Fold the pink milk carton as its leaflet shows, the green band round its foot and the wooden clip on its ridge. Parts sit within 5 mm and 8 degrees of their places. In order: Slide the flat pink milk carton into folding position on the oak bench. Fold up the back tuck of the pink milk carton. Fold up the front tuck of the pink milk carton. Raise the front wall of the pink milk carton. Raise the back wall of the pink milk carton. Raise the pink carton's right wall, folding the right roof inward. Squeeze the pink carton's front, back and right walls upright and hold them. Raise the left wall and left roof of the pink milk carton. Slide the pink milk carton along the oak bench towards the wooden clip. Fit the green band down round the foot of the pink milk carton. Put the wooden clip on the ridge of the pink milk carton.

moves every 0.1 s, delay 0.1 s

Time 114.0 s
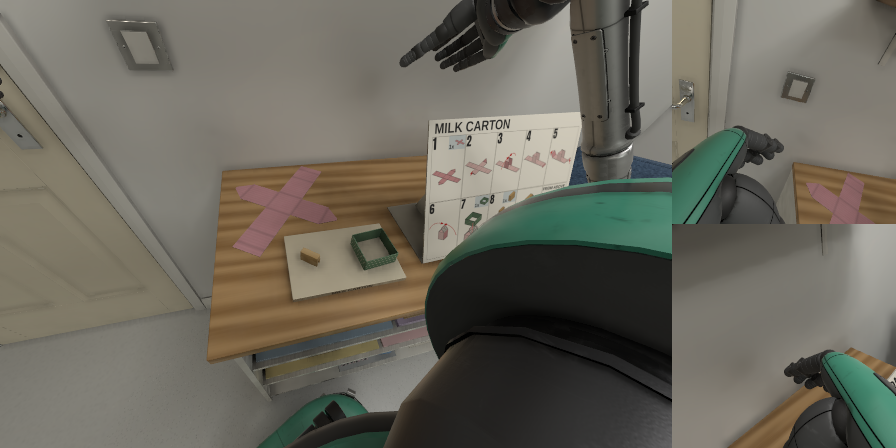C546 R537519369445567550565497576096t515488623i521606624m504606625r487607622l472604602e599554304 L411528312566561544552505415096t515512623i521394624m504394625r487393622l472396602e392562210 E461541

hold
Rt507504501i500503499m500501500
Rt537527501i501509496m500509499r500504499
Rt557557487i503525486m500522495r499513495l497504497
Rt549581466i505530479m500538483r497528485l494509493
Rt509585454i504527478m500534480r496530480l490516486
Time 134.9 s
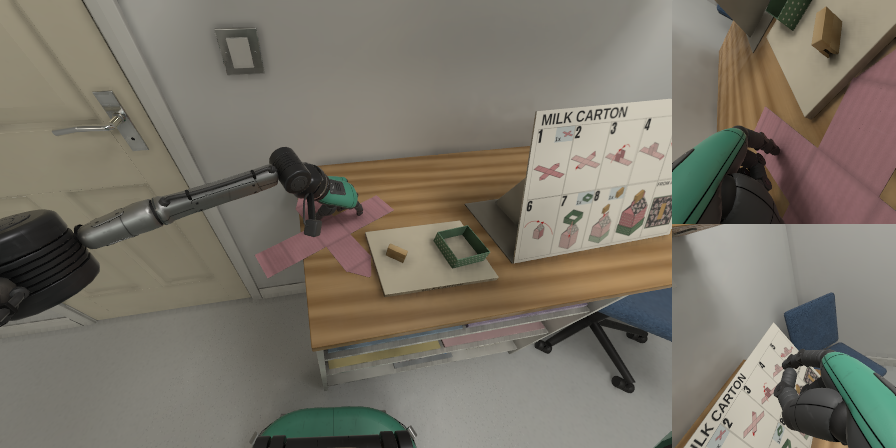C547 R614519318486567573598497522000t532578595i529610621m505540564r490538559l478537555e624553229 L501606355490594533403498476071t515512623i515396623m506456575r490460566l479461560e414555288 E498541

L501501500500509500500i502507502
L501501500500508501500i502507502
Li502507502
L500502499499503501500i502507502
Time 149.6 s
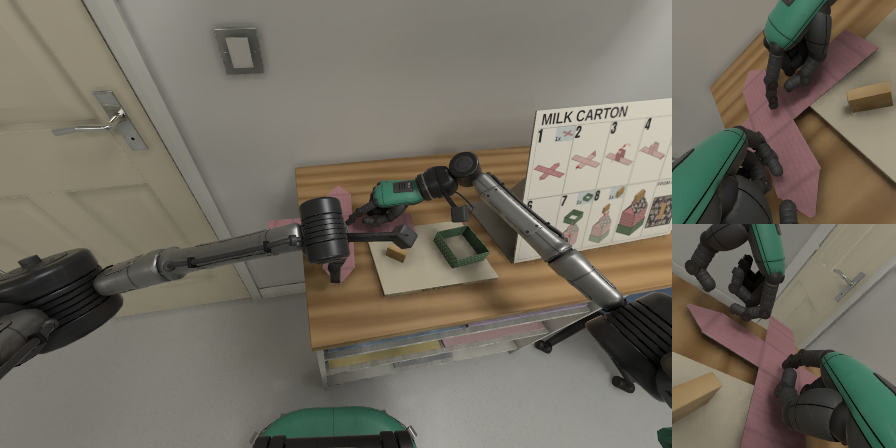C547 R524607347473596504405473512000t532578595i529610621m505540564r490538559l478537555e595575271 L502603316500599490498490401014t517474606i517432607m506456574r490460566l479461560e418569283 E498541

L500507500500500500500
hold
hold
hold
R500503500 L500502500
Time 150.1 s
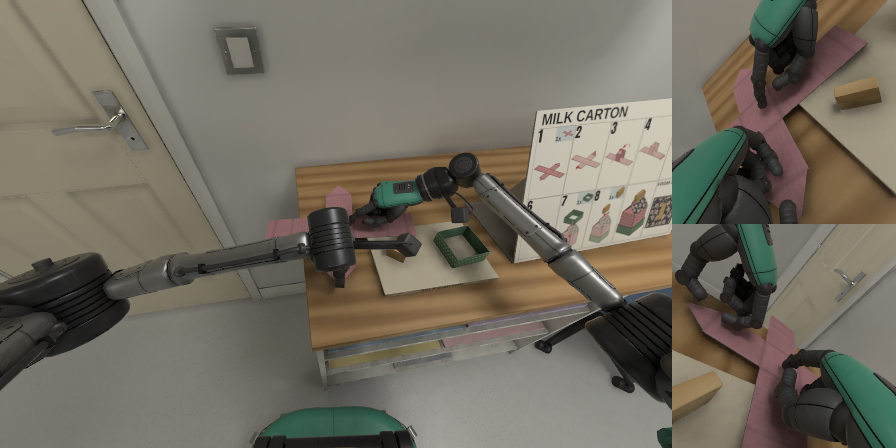C548 R524607347473596504405473512000t532578595i529610621m505540564r490538559l478537555e595575271 L502605316500599490498490401014t517474606i517432607m506456574r490460566l479461560e418569282 E498541

R500508500500500501500 L500507500
R500512500 L500510500
R500512500 L500511500
R499508500 L500510499
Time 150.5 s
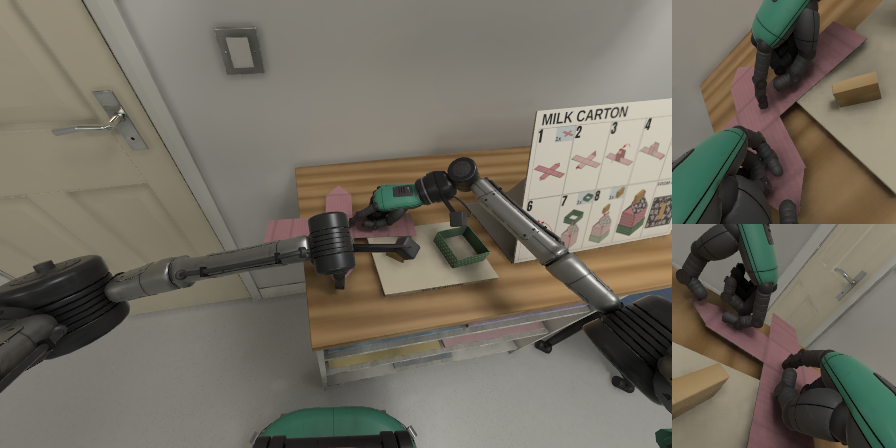C548 R525611347472596504405472512000t532578595i529610621m505540564r490538559l478537555e594576270 L502608316500599490498490401014t517474606i517432607m506456574r490460566l479461560e418570281 E498541

R500506500 L500507499
R500505500 L500506499
R500504500499500499500i499498501 Li499500502
R499503500 L499504499
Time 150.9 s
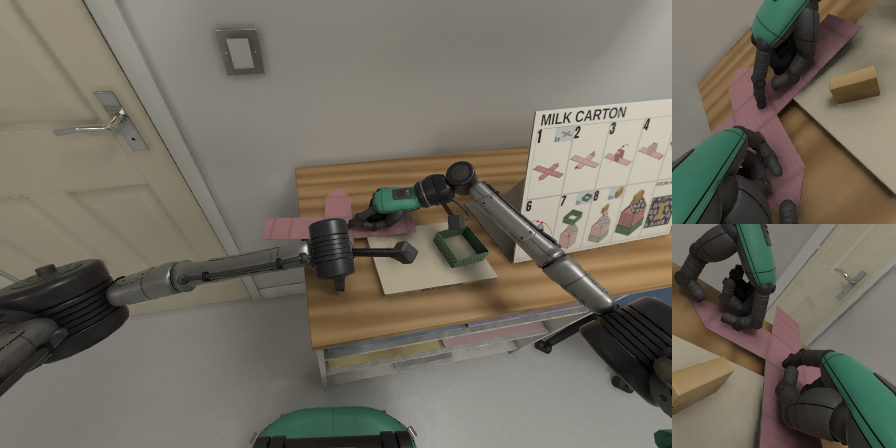C547 R525612348471596504405471512000t532580593i529611621m505540564r490538559l478537555e593577271 L502610317500600491498491400014t517474606i518433606m506456574r490460566l479461560e418571281 E498541

R499503501t501497503 L499503500
R497503502500499499500 L498503501498499500500i499499503
R496503505500498499500i500498500 L497503502498498500500
R494502507500498499500t500497503 L496504504499497501500
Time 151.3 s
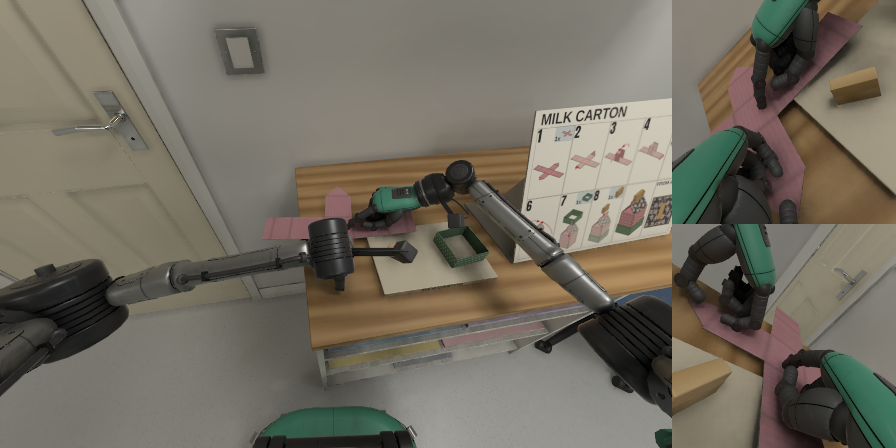C547 R524611348471596503405471511000t533579593i529610622m505540564r490538559l478537555e592576272 L502609317501600490499490400014t517474606i517434607m506456574r490460566l479461560e417571281 E498541

R492502508500497499500t500497503 L494504506499497501500
R491502509500497499500i499499500 L493503507499497501500i499496503
R491502510500497499500t499498503 L493503507499496500500
R491502510501497499500i500501500 L493503508499496500500i498494503
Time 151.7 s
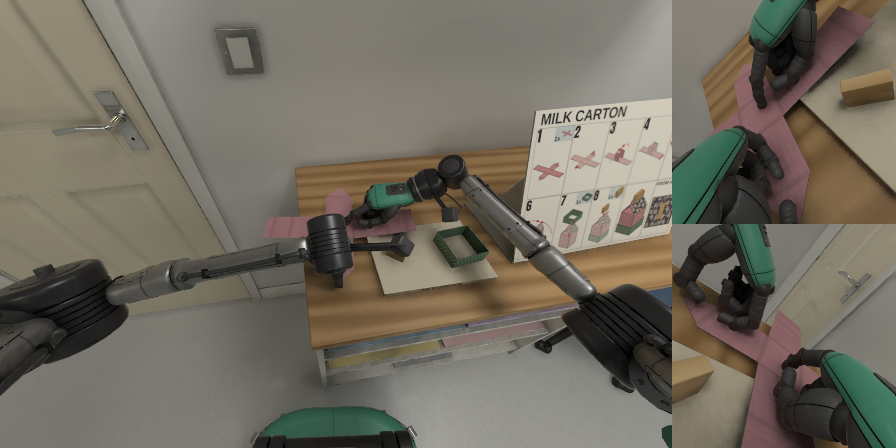C547 R521612351472596501404472508000t533578594i528608621m505540564r490538559l478537555e587576277 L501610319501600490502490400012t517474606i518436607m506456574r490460566l479461560e417571281 E498541

R491502510501496500500 L493503508499496501500i498493503
R492502510500496500500 L494503508499496501500
R492501510500497500500i500501500 L495503507499496500500i499494503
R492501509500497500500 L495503506499496500500
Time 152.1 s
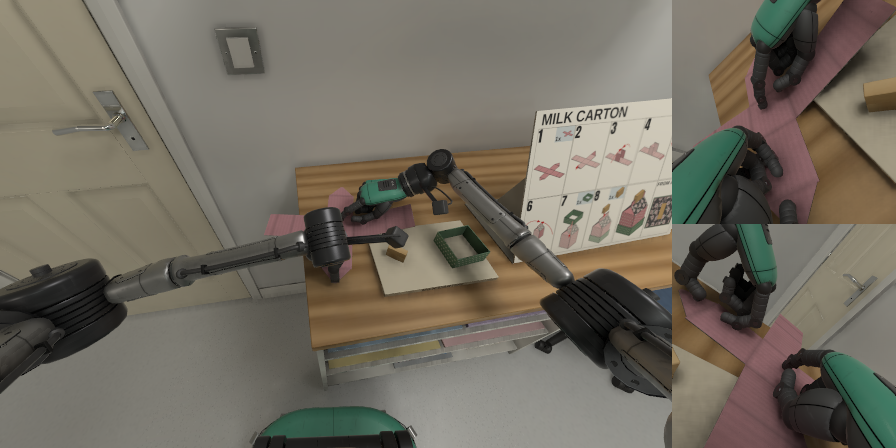C547 R517612355472596500404472502000t533577596i529609621m505540564r490538559l478537555e582574281 L498610322501600490508490401014t517474606i517433608m506456574r490460566l479461560e417571281 E498541

R492501508500497500500t500501499 L495503506499497501500
R494501506t500502498 L496503505499498501500i499496502
R497500504500499500500
hold
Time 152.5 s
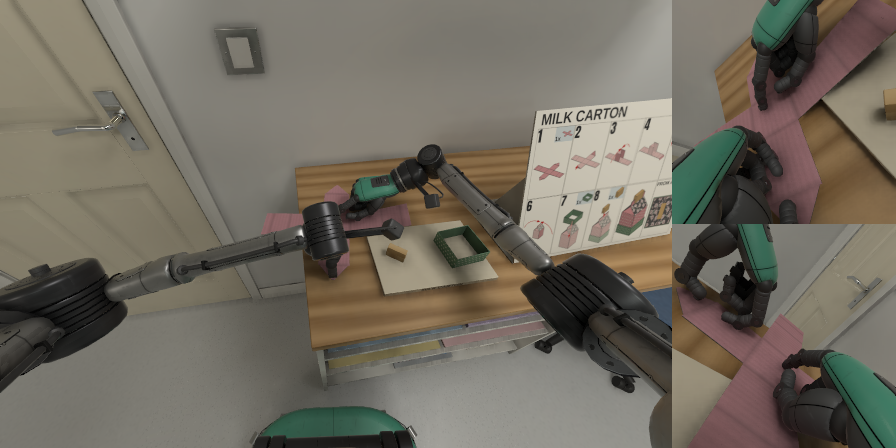C547 R515613358472596499404472499000t532578595i529610621m505540564r490538559l478537555e578573284 L497610324502600490511490401014t517474606i517432608m506456574r490460566l479461560e417570281 E498541

hold
hold
R499501500
R499502500 Li499496502
R500503500
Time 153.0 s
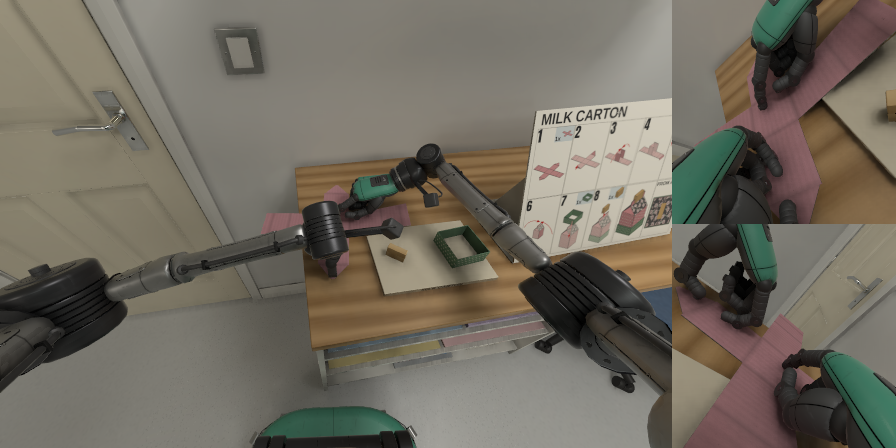C547 R514613358472596499404472499000t532578595i529610621m505540564r490538559l478537555e577573284 L497610324501600490511490401014t517474606i517432608m506456574r490460566l479461560e417570281 E498541

R500504500
R500504500
R500505500i500498501
R500500501 L500500501500500500500
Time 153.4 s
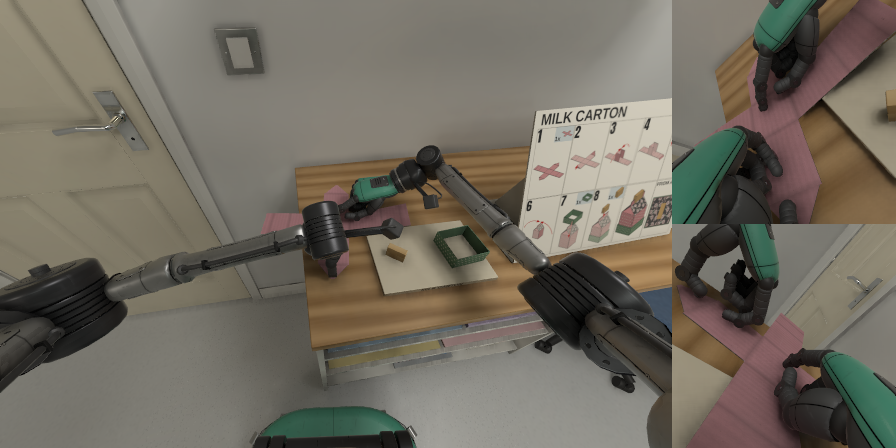C547 R515614358471596499404471499000t532579594i529612621m505540564r490538559l478537555e577573284 L497610324501600490511490401014t517474606i517432608m506456574r490460566l479461560e417570281 E498541

Ri500497501
Li499497501
Ri500497501
hold
Li499499500
R499501500i500497501
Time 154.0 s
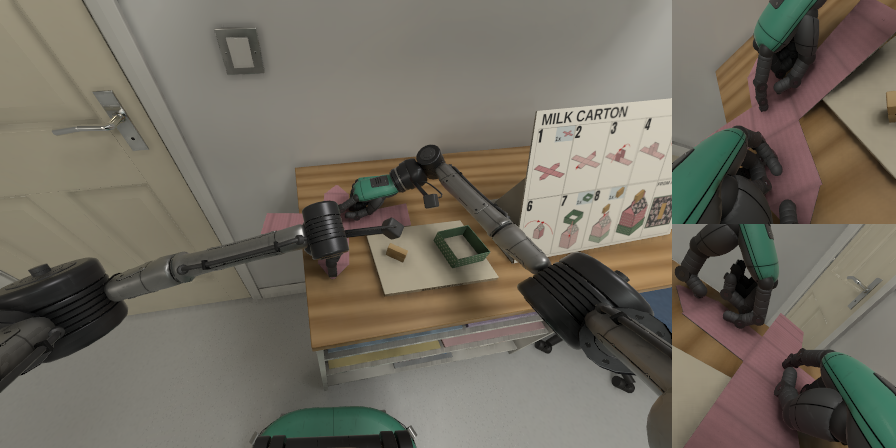C547 R515613358471596499404471499000t532578594i529611621m505540564r490538559l478537555e577573284 L497609324501600491511490401015t517474606i517431608m506456574r490460566l479461560e417570281 E498541

R497501501501499499500 L499501501500499500500
R495501503501497499500 L498500501500498500500
R493501505500496499500i499497501 L497500502500496500500i500500501
R492502506500496499500 L496500503500496500500
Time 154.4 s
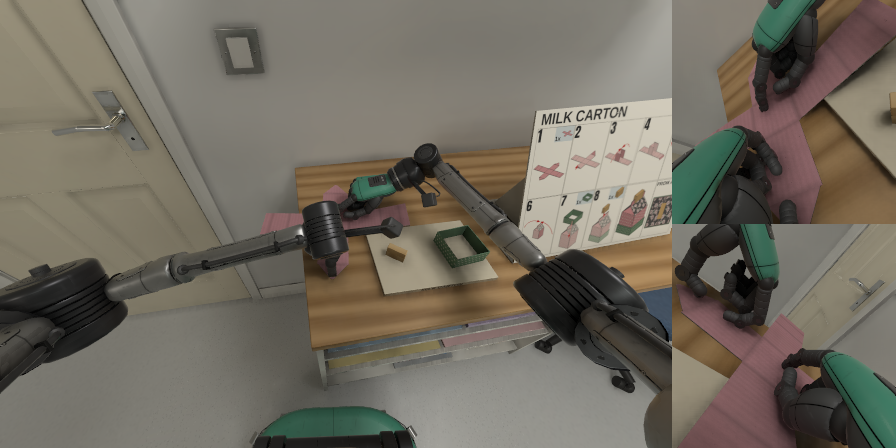C547 R513613359471596499404471496000t532578594i529610621m505540564r490538559l478537555e574571286 L496609324502600491514491401015t517474606i517431608m506456574r490460566l479461560e417571281 E498541

R491501506500496499500 L496501504499496500500i500501500
R491501506500496499500 L496501504499496500500
R490501506500496499500 L497501503500495500500
R490501506500496499500 L497500503500495500500i500501500
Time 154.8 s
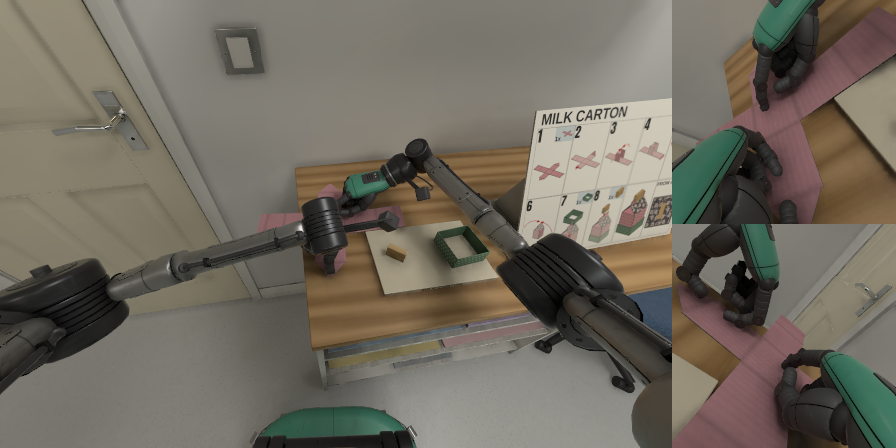C547 R509613361471596496405471490000t532578594i530609621m505540564r490538559l478537555e568568290 L495609326502600491521490403015t517474606i517432608m506456574r490460566l479461560e417571281 E498541

R491501506500496499500i498498501 L497500503500496500500
R492501506501496499500 L497500503500496500500
R493501505501496499500i498499501 L497500503500496500500
R494501503 L498500502
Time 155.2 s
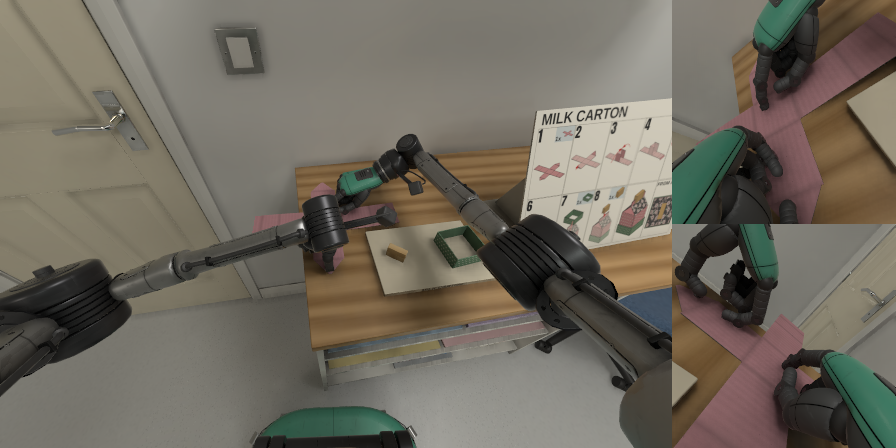C547 R506613363472596495406471484000t532578594i528610621m505540564r490538559l478537555e561563294 L494609327503600491526490404014t517474606i517432608m506456574r490460566l479461560e418571281 E498541

L499500501500499500500
R499501501
Li500500499
Ri500498501
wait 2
R500498500 L500496500
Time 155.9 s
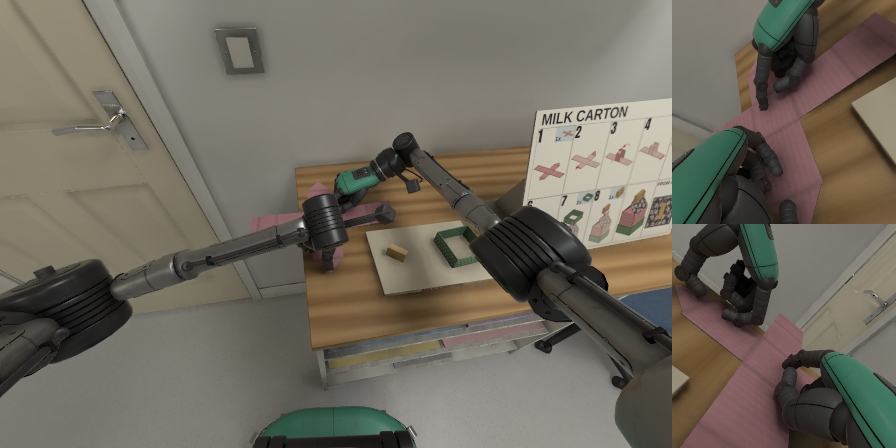C547 R505613363472596495406471483000t532578594i529610622m505540564r490538559l478537555e559562295 L494610327503600491527490404014t517474606i517432607m506456574r490460566l479461560e418571281 E498541

R501495500i500499500 L500491499501501500500
R504495498500502499500 L503490493505503501500
R509495495500505499500 L506492487509506502500
R514497491500507500500 L508495483512508503500
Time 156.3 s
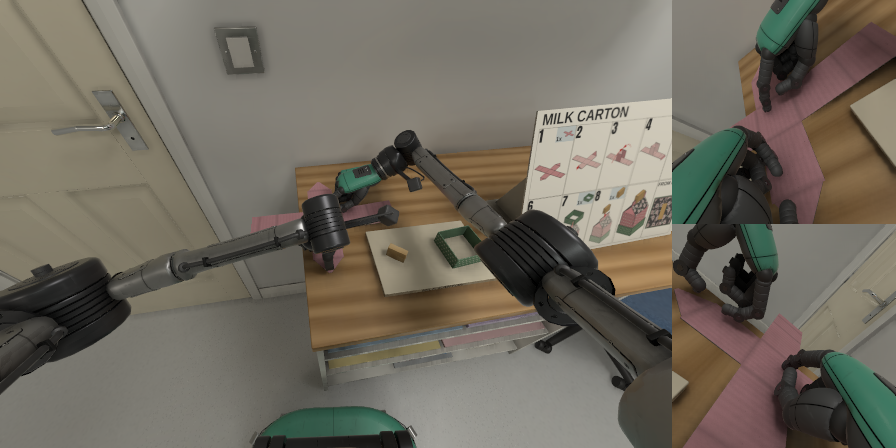C548 R507612362473596496405473487000t532578594i529609622m505540564r490538559l478537555e564565292 L495606325502600497523497403014t517474606i517432607m506456574r490460566l479461560e418571281 E498541

R517498489500507500500 L509498481513509503500
R516500489500507500500 L507501484511508503500
R514501491500507500500 L504503489507505502500e498499500
R509502494500505500500 L502503494504503501500
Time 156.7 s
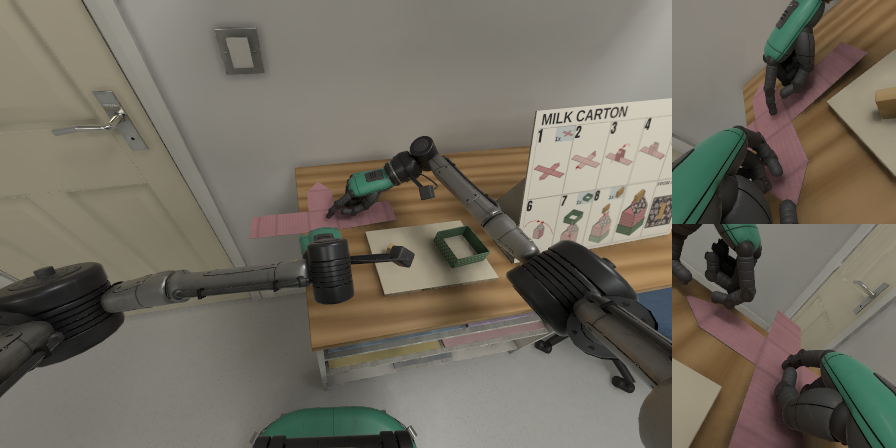C547 R514611358473596499404473496000t532578594i529609622m505540564r490538559l478537555e576571286 L497606319498599513513513402014t517474606i517432607m506456574r490460566l479461560e416571280 E498541

R505503497
R502502499500501500500
hold
hold
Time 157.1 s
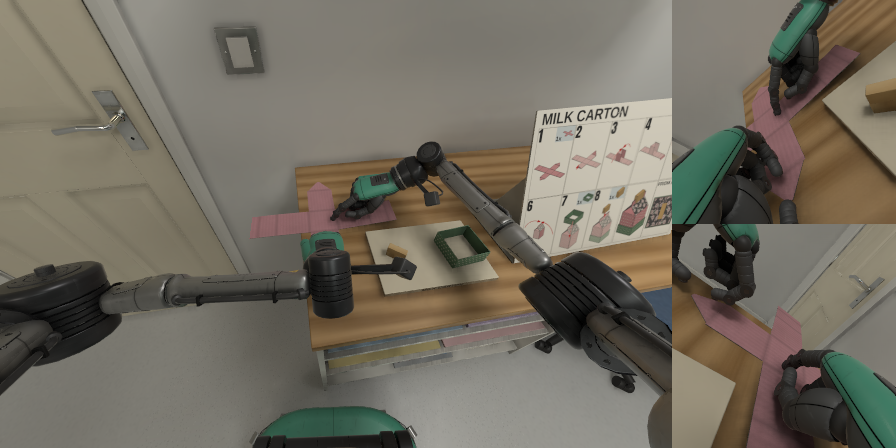C548 R515612358473596500404473499000t532578594i529609622m505540564r490538559l478537555e578573284 L498607318498599514511514402014t517474606i517432607m506456574r490460566l479461560e416571280 E498541

hold
R499501500
R499503500
R499504499
R499504499
R500500500
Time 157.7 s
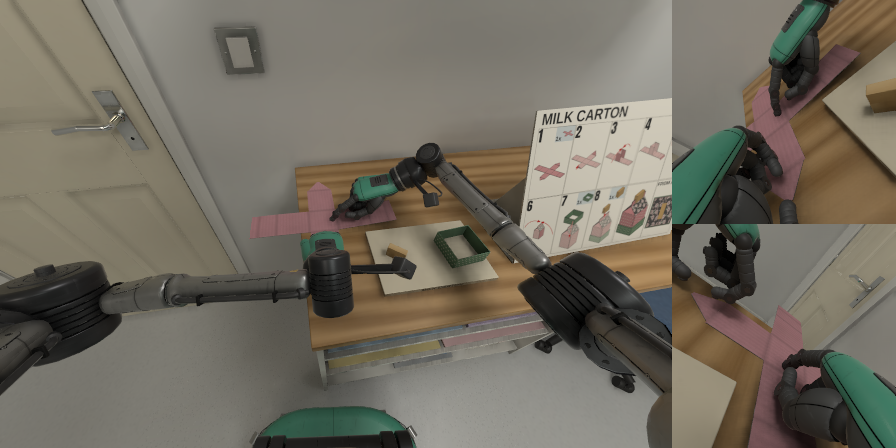C548 R515613358473596500404473499000t532578594i529610621m505540564r490538559l478537555e577573284 L498607318498599514511514402014t517474606i517432607m506456574r490460566l479461560e416571280 E498541

hold
hold
hold
hold
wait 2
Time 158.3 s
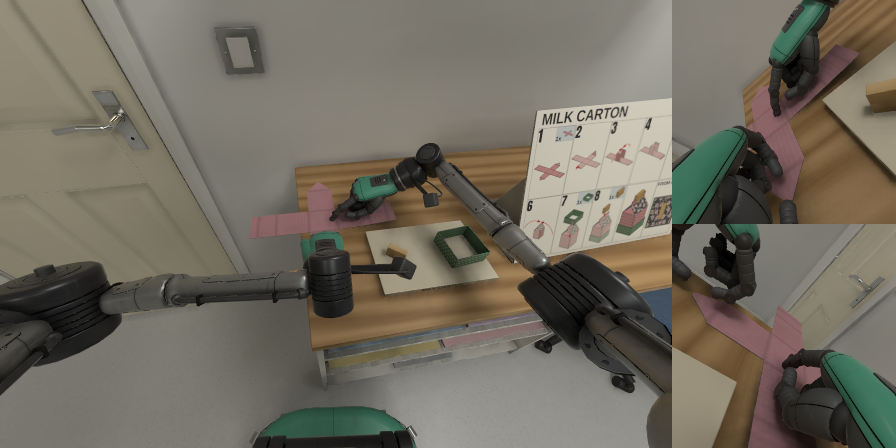C548 R515613358473596500404473499000t532578594i529610621m505540564r490538559l478537555e577573284 L498607318498599514511514402014t517474606i517432607m506456574r490460566l479461560e416571280 E498541

R500501500
R500503500
R500505499
R500505499500500500500i500498501
Ri500497501
R499504500
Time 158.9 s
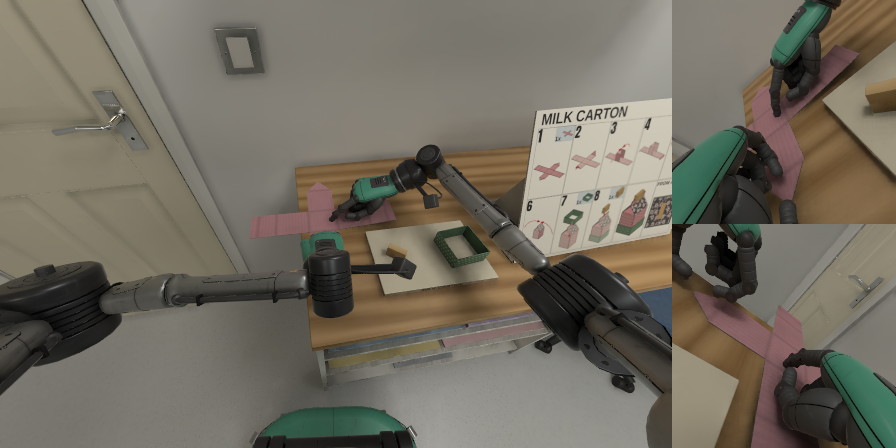C547 R515614358472596500404472499000t532578594i529612620m505540564r490538559l478537555e577573284 L498607319498599514511514402014t517474606i517432607m506456574r490460566l479461560e416571281 E498541

Ri500495502
hold
Ri500495502
R500505500i500494502 L499501500
L497503500
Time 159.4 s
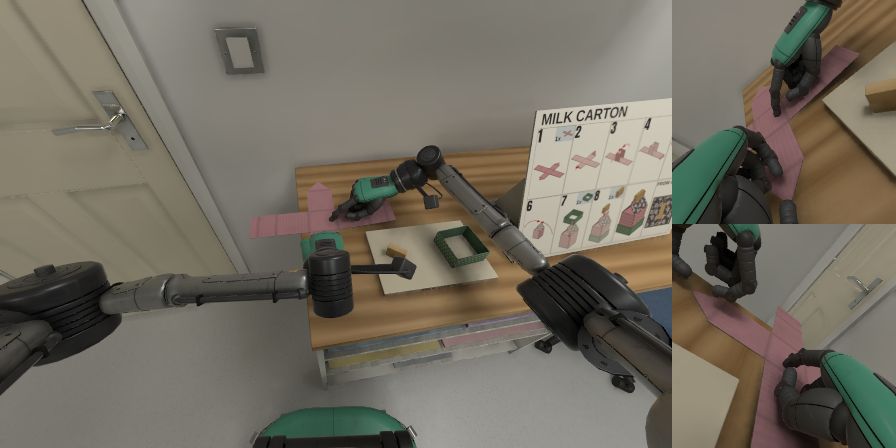C547 R515614358471596500404471499000t532578594i529612621m505540564r490538559l478537555e577573284 L498607319498599514511514402014t517474606i517432607m506456574r490460566l479461560e416571281 E498541

R500506500 L497504500
R499506499i500493502 L497504500
Ri500493503 L498504500
R500507500 L499504500
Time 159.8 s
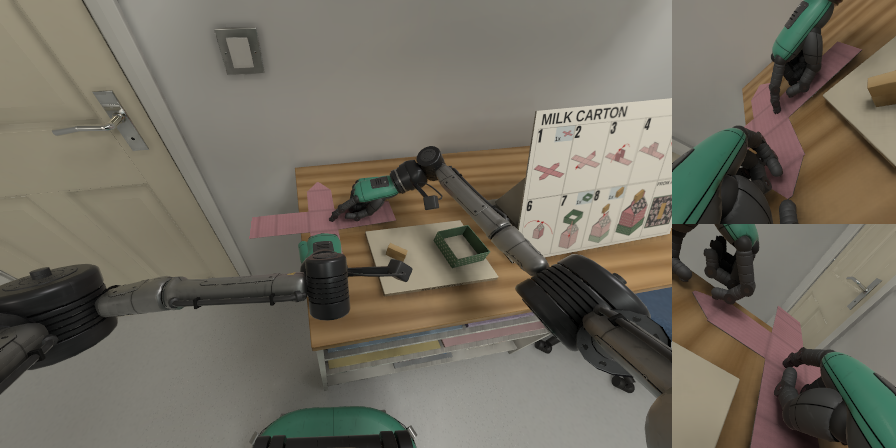C547 R515614358471596500404471499000t532578594i529612620m505540564r490538559l478537555e577573284 L496608318498599514511514402014t517474606i517432607m506456574r490460566l479461560e415571280 E498541

Ri500493503 L499505501
Ri499491503 L499505501
L499505501
Ri499490503 L500505500
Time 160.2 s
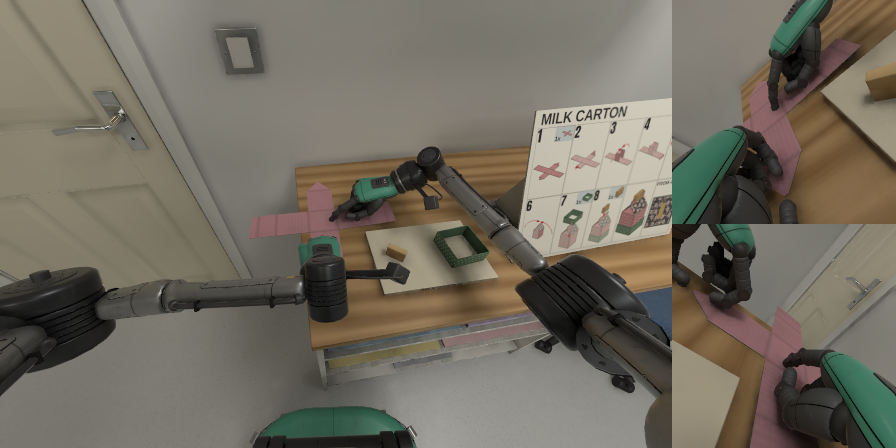C547 R515614358470595499405470499000t532578594i529612620m505540564r490538559l478537555e576573284 L496610319498599514511514402014t517474606i517432607m506456574r490460566l479461560e415572279 E498541

L500500501t500500501i500500501
R500508500i499491503
Ri499490504
hold
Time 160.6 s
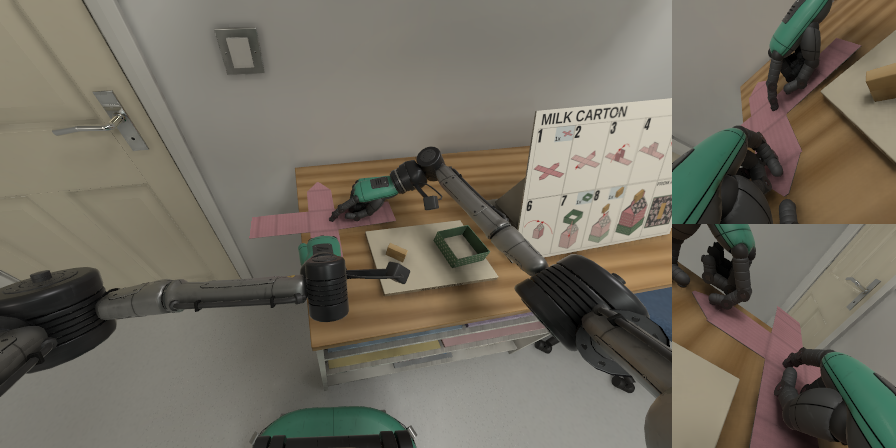C547 R514614358470595500405470499000t532578594i529611621m505540564r490538559l478537555e576574284 L496610319498599514511514402014t517473606i517432608m506456574r490460566l479461560e415572279 E498541

hold
Ri499489504 Lt501501501
hold
L499502502499500499500
L499503503
L498503505
Ri499489503 L498503507
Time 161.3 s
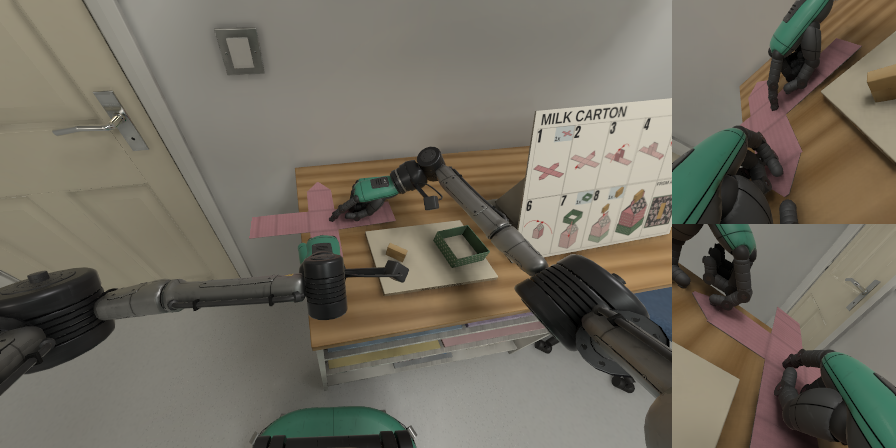C547 R514614358470595500405470499000t532578594i529611621m505540564r490538559l478537555e576574284 L496610319499599513511513402014t517474606i517432608m506456574r490460566l479461560e414572279 E498541

L498503508
Ri499488503 L499503508
hold
L499502503
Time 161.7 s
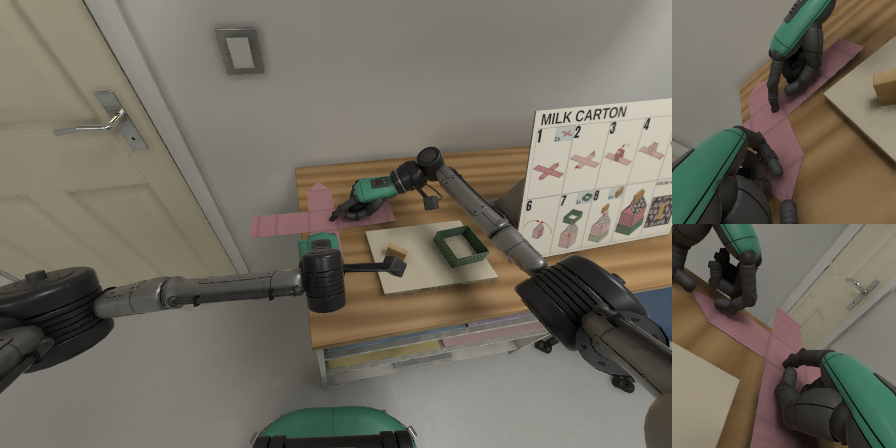C547 R514614358470595500405470499000t532578594i528610621m505540564r490538559l478537555e576574284 L496610321499599513511513401015t517474606i517432608m506456574r490460566l479461560e414571280 E498541

Ri500488504 L499499503501500500500
L499494504502500500500
L499489507503500500500
Ri499488504 L499485510503499500500t500499499
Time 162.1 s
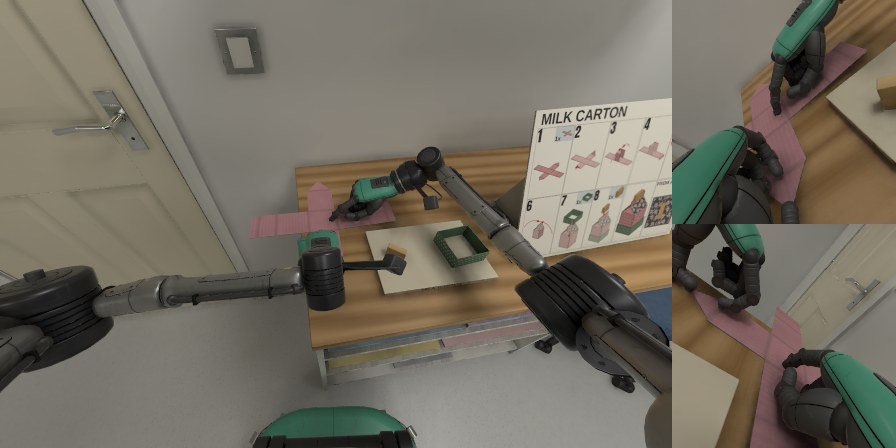C547 R514614358470595500405470499000t532578594i529610621m505540564r490538559l478537555e576574284 L496608322499599515511515402017t518476608i517432608m506456574r490460566l479461560e414571280 E498541

L498486513503499501500t500498498
L498488516503500501500t500497498
L498492520504500500500t500496497
L498496520503500500500t500496498e499493504
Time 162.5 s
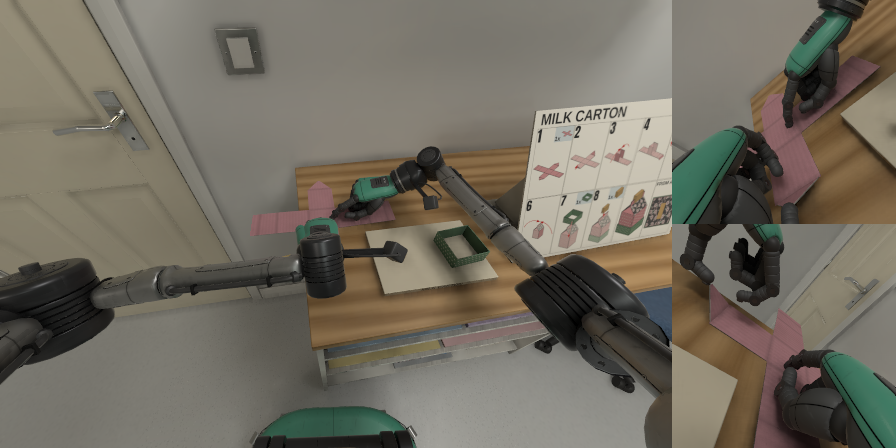C547 R514614358470595500405470499000t532578594i526610621m505540564r490538559l478537555e576574284 L495603327498598519511520403016t517475606i517432608m506456574r490460566l479461560e414569281 E498541

Ri503488504 L497500518503500500500
L498502516503500500500
Ri504488504 L499501508
L501498498500500500500
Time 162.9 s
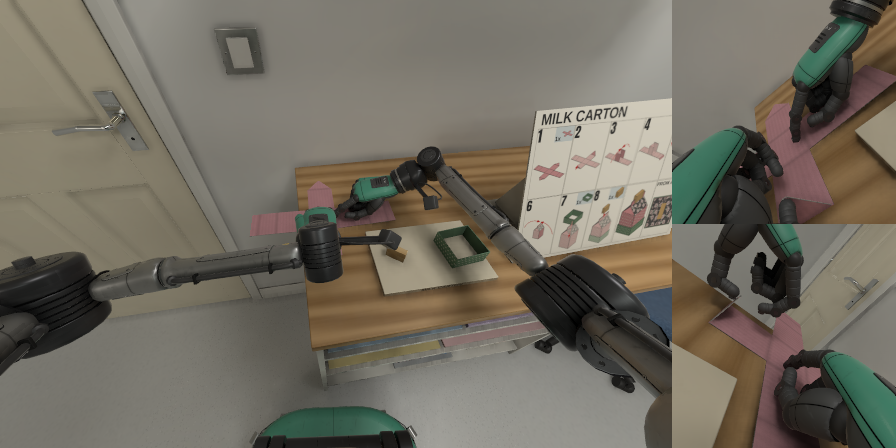C547 R514614358470595500405470500000t532578594i527610621m505540564r490538559l478537555e576574284 L494603333498597523511523403014t517473606i517432608m506456574r490460566l479461560e414567282 E498541

L501496490498500500500
Ri503488503 L502495486
Ri504489503 L502494485t501500501
Ri504488503 L502493486501500500500t500501501
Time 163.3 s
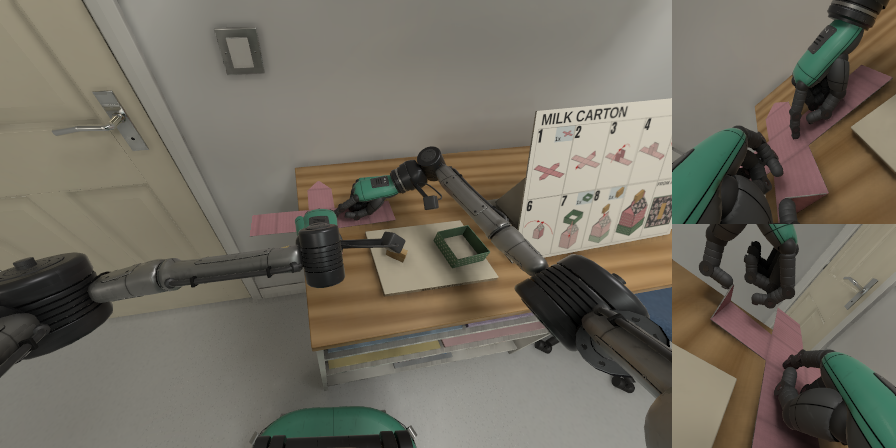C547 R514614358470595500405470500000t532578594i528610621m505540564r490538559l478537555e576574284 L495601328498598521511521403013t517473606i517432608m506456574r490460566l479461560e414568281 E498541

L502493486506500501500
L502495485511500502500
L501497487513500501500e501501500
L501499490511500501500e501500501
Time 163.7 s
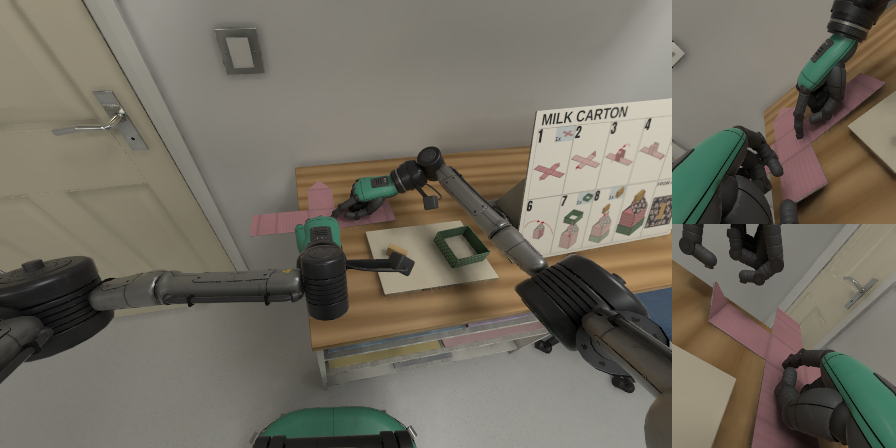C547 R514614358470595500405470500000t532578594i529610621m505540564r490538559l478537555e576574284 L496598322497594534511534407014t517474607i517432608m506456574r490460566l479461560e415569281 E498541

hold
hold
hold
hold
hold
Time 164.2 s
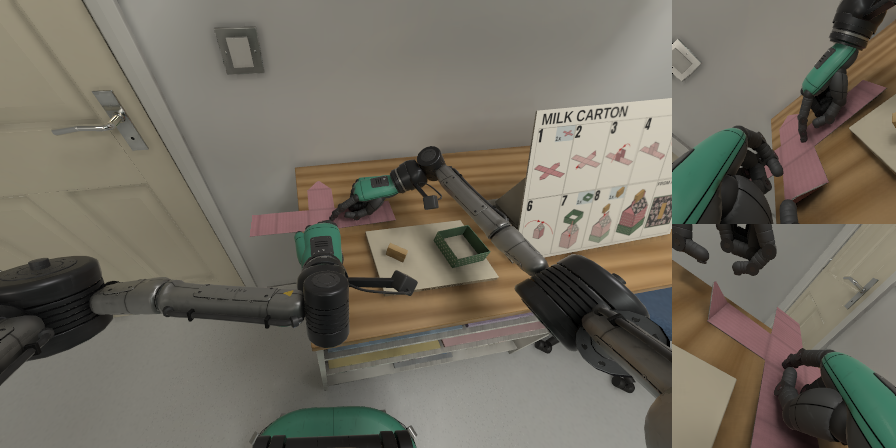C547 R514614358470595500405470500000t532578594i529610621m505540564r490538559l478537555e576574284 L496598321496592538511538408014t517474607i517432608m506456574r490460566l479461560e415569281 E498541

Ri502488504
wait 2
L494499509499500500500
L487498518497500500500
L478496529495500499500
L472494538493500499500
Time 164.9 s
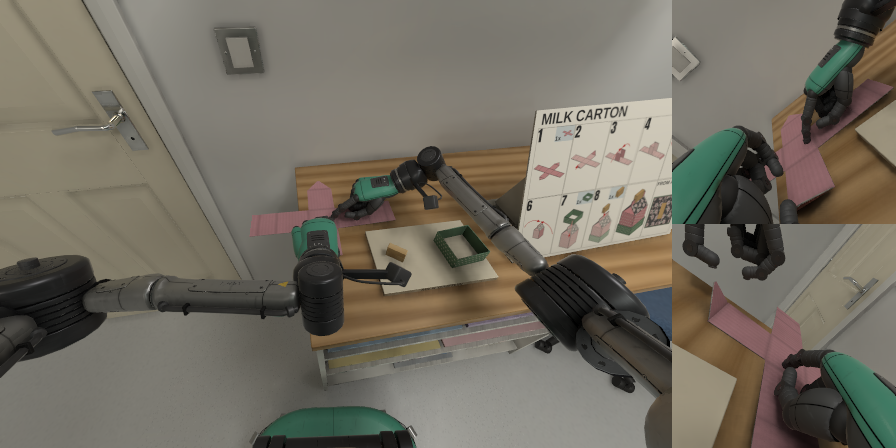C547 R514614358470595500405470500000t532578594i529610621m505540564r490538559l478537555e576574284 L493598326496593536511536407014t517474607i517432608m506456574r490460566l479461560e410566280 E498541

L468493543492500499500e476480495
Ri502487503 L467494544492500499500e480480497
L469494545492500499500e485483498
L473495545492500499500e493487502
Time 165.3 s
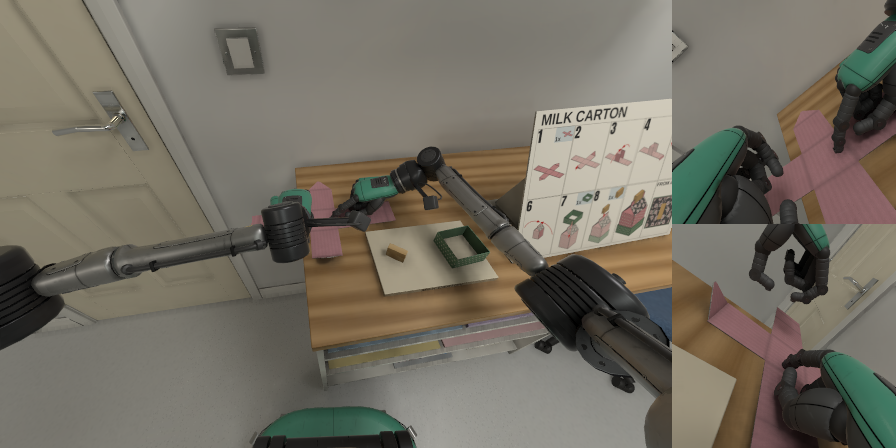C547 R514614358470595500405470500000t532578594i529610621m505540564r490538559l478537555e577574284 L480595343497597525511525404014t517474607i517432608m506456574r490460566l479461560e402559279 E498541

L486497546493500499500e507490510
L501502547493500499500
Ri501488504 L514506548493500499500
L520508549493500500500
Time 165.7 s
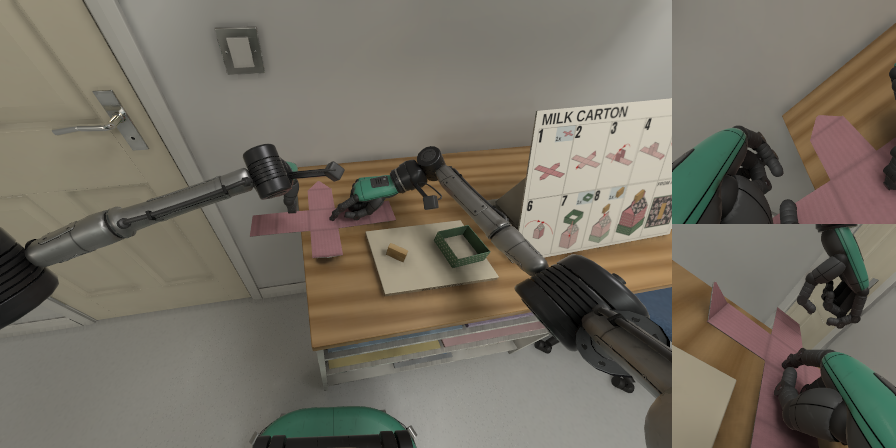C547 R514614358470595500405470500000t532578594i529609621m505540564r490538559l478537555e577574284 L476595363499599514511514402014t517474607i517432608m506456574r490460566l479461560e410556285 E498541

L522509550493500500500
L522509550493500499500
L520512544494500499500
L517517536496501500500
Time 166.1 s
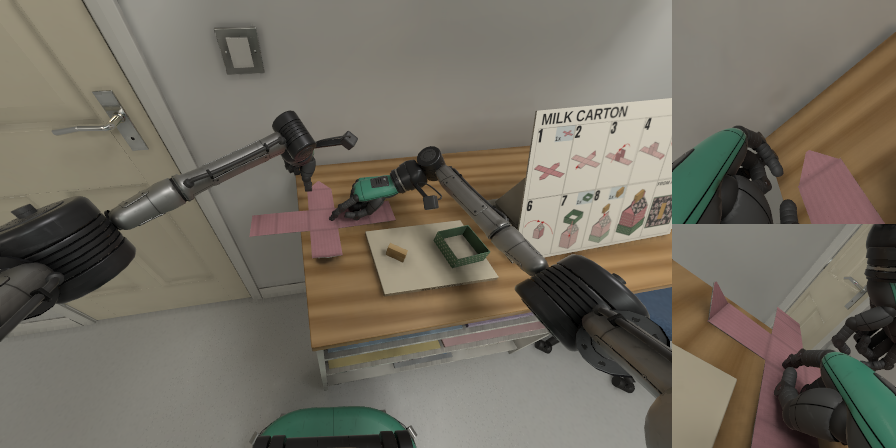C547 R514614358470595500405470500000t532578594i529610621m505540564r490538559l478537555e577574284 L484598383500600502511502401014t517474607i517432608m506456574r490460566l479461560e432553294 E498541

L511519522498500500500
L505518510
L502512503
hold
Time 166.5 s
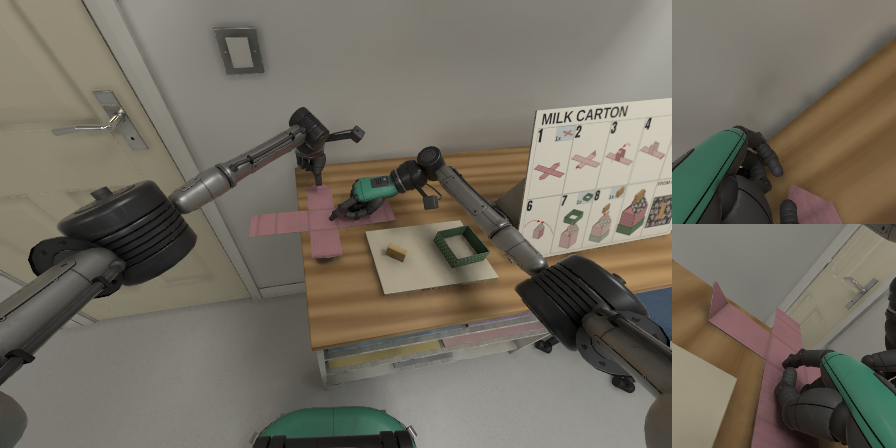C547 R514614358470595500405470500000t532578594i529610621m505540564r490538559l478537555e576574284 L488606391501600498511498401014t517474607i517432608m506456574r490460566l479461560e443553295 E498541

L500501500
hold
hold
L499502500499501501500
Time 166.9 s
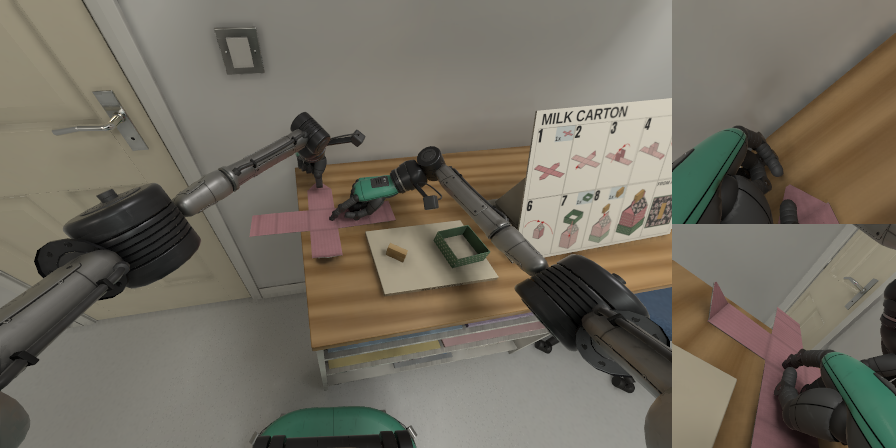C547 R514614358470595500405470500000t532578594i529610621m505540564r490538559l478537555e576574284 L488606391501600499511499401014t517474607i517432608m506456574r490460566l479461560e443553295 E498541

L499504500
L499505501
L499505500
L499505500
